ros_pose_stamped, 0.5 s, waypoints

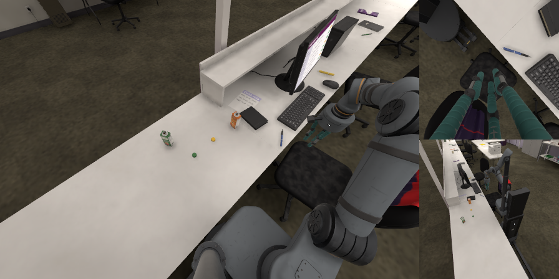R 591 164 170, -2 -1 -100, 1 100 -1, 27. Base. Head 47 59. Camera -14 218 803, 35 38 -86, 73 -68 0
pose: {position: {x: 0.5914, y: 0.1638, z: 0.1701}, orientation: {x: -0.005, y: -1.000, z: 0.004, w: 0.008}}
gripper: {position: 0.0272}
base: {forward: 0.0000, left: 0.0000, turn_left: 0.000}
head: {pan: 0.819, tilt: 1.030}

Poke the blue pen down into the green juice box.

pose: {position: {x: 0.5931, y: 0.2366, z: 0.0404}, orientation: {x: -0.002, y: -1.000, z: 0.000, w: 0.003}}
gripper: {position: 0.0274}
